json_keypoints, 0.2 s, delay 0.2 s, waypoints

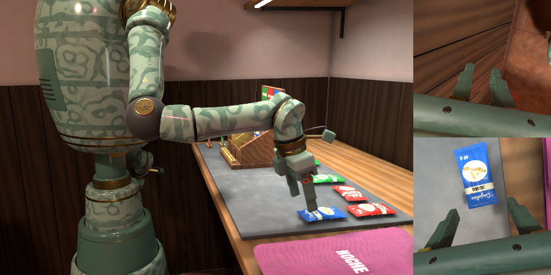R 206 -600 869, 24 -12 -96, -48 -88 -1, 74. L 205 230 646, 16 58 -80, -57 -61 -56, 26. Base. Camera -414 -1008 1179, 62 75 -22, 77 -64 -2
{"right": {"points": [177.7, -585.1, 984.8, 228.6, -558.1, 869.5, 183.4, -641.1, 868.8]}, "left": {"points": [185.8, 160.0, 741.8, 192.1, 215.8, 633.3, 218.2, 243.9, 659.1]}, "base": [0.0, 0.0, 0.000]}

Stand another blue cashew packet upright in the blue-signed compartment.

{"right": {"points": [178.7, -585.1, 943.3, 229.6, -558.4, 827.9, 184.3, -641.3, 827.4]}, "left": {"points": [185.4, 160.1, 742.0, 191.9, 215.9, 633.4, 218.4, 243.7, 659.2]}, "base": [0.1, -0.1, 0.001]}
